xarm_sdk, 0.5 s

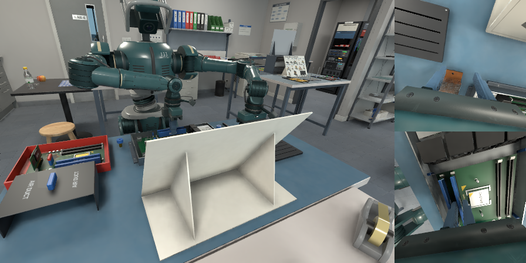R 350 26 44, 0 -1 -100, 100 0 0, 13. L 542 289 56, -1 0 -100, 0 -100 0, 63. Base. Camera 1068 -214 419, -80 40 -44, 43 90 5
right.set_servo_cartesian([349.9, 25.7, 43.5, -179.7, 0.4, 89.8])
right.set_gripper_position(98)
left.set_servo_cartesian([542.2, 288.6, 55.8, 179.9, 0.6, -0.1])
left.set_gripper_position(490)
base.move(0.0, 0.0, 0.0)

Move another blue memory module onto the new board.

right.set_servo_cartesian([351.5, 15.1, 81.7, -179.7, 0.4, 89.8])
left.set_servo_cartesian([542.4, 288.5, 55.6, 179.9, 0.6, -0.1])
base.move(-0.1, 0.2, 0.0)
